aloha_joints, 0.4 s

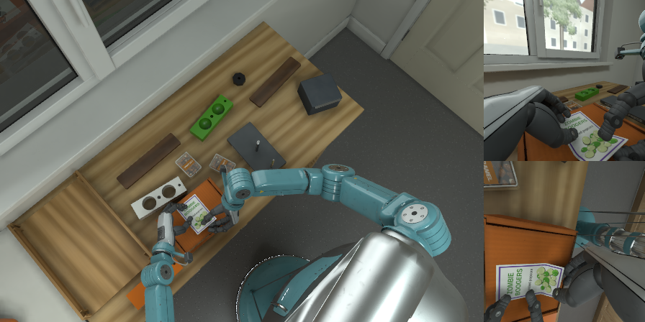R joints 42 11 -53 88 -121 84 7, 432 58 105, 31 79 -53, -63 -25 -74, 16, tips 15 31 124, 21 62 125, 4 62 125. L joints 30 36 -48 88 82 -23 5, 506 88 96, 0 -72 -70, -95 22 -22, 23, tips 17 -28 124, 21 -66 126, 5 -65 124. Torso joints 360. Base. Camera 257 155 1319, 20 -25 -95, -69 -72 4
[0.531, 0.636, -0.835, 1.534, 1.434, -0.396, 0.096, 0.24, 0.017, -0.028, 0.124, 0.021, -0.066, 0.126, 0.005, -0.065, 0.124, 0.742, 0.185, -0.929, 1.543, -2.106, 1.463, 0.119, 0.16, 0.015, 0.031, 0.124, 0.021, 0.062, 0.125, 0.004, 0.062, 0.125, 0.360, 0.000, 0.000, 0.000]

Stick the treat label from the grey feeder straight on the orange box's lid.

[0.543, 0.611, -0.838, 1.591, 1.230, -0.429, 0.305, 0.26, 0.014, -0.027, 0.125, 0.021, -0.066, 0.126, 0.004, -0.067, 0.126, 0.743, 0.185, -0.928, 1.544, -2.106, 1.464, 0.119, 0.16, 0.015, 0.031, 0.124, 0.021, 0.062, 0.125, 0.004, 0.062, 0.125, 0.359, 0.000, 0.000, 0.000]
